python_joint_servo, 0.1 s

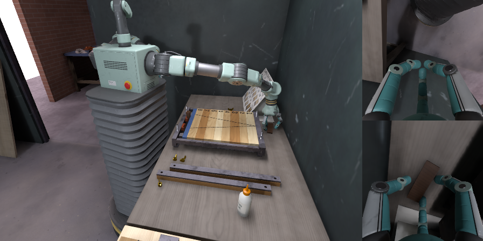R joints 74 69 -115 40 -86 67 38, 383 -739 20, 0 -11 -99, -3 99 -11, 57, tips 0 -36 147, 32 18 147, -32 19 147. L joints 104 22 -108 125 -112 86 -134, 369 58 190, 0 0 -100, -87 50 -1, 8, tips 0 12 147, 10 -6 146, -11 -6 147. Torso joints 432. Base. Camera -818 -738 663, 78 40 -48, 44 -90 -3
right.servo_j([1.291, 1.197, -2.001, 0.696, -1.493, 1.176, 0.662])
right.gripper.move(0.057)
right.move_thumb(0.000, -0.036, 0.147)
right.move_index(0.032, 0.018, 0.147)
right.move_middle(-0.032, 0.019, 0.147)
left.servo_j([1.811, 0.385, -1.886, 2.184, -1.956, 1.495, -2.339])
left.gripper.move(0.008)
left.move_thumb(0.000, 0.012, 0.147)
left.move_index(0.010, -0.006, 0.146)
left.move_middle(-0.011, -0.006, 0.147)
torso.move(0.432)
base.move(0.000, 0.000, 0.000)

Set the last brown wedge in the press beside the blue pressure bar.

right.servo_j([1.333, 1.224, -2.015, 0.751, -1.534, 1.186, 0.693])
right.gripper.move(0.056)
right.move_index(0.031, 0.019, 0.147)
right.move_middle(-0.031, 0.018, 0.147)
left.servo_j([1.811, 0.385, -1.886, 2.186, -1.956, 1.495, -2.338])
left.move_thumb(0.000, 0.012, 0.146)
left.move_index(0.011, -0.007, 0.147)
left.move_middle(-0.011, -0.007, 0.147)
